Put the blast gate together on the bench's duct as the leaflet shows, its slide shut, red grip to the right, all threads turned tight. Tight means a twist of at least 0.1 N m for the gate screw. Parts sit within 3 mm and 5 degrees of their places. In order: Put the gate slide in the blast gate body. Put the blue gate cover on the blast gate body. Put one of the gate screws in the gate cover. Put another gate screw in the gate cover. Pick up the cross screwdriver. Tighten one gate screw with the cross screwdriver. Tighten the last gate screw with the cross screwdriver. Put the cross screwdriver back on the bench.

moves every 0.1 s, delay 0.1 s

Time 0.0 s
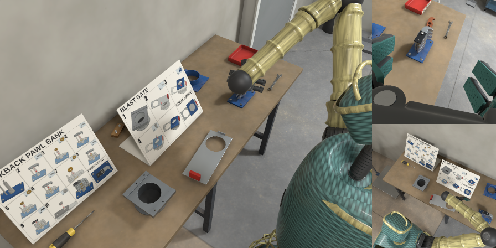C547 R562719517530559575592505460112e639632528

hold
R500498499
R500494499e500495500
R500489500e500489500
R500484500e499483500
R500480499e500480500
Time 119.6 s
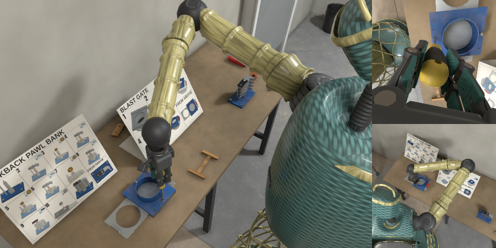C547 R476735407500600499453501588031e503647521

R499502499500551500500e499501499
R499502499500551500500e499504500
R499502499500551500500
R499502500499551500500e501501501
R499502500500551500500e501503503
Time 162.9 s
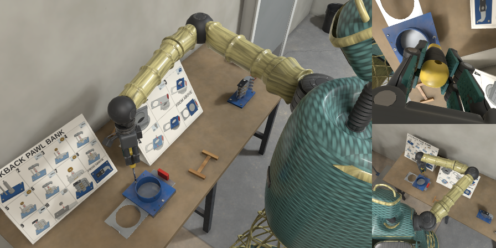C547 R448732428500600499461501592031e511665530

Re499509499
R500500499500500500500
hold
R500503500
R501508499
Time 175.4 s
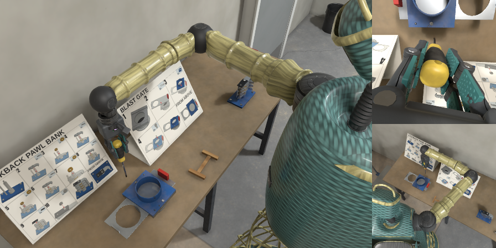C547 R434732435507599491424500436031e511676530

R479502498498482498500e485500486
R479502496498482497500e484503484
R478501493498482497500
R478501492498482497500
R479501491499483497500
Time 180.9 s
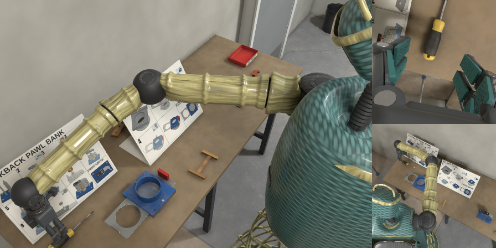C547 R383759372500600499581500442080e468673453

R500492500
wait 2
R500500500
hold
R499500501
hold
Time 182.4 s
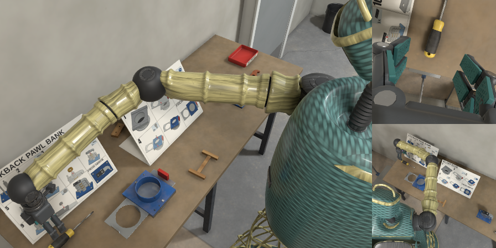C547 R383756372500600499581499442080e468670453

done
